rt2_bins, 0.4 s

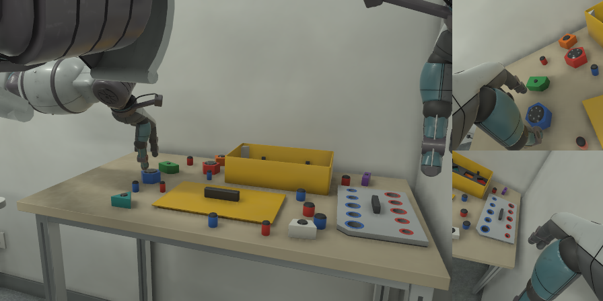R 444 -464 237, 0 0 -100, 100 0 0, 119, tips 21 -14 152, 30 130 154, 6 130 155. L 564 240 74, 5 2 -100, -85 -52 -5, 36, tips 28 -30 153, 30 -130 154, 8 -43 96. Base. Camera -99 -505 351, 79 56 -25, 58 -81 2

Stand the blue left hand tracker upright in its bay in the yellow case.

0 128 128 128 128 128 128 0 128 128 128 128 128 128 128 128 128 128 128 128 128 128 128 194 128 122 128 128 128 128 128 128 128 128 128 128
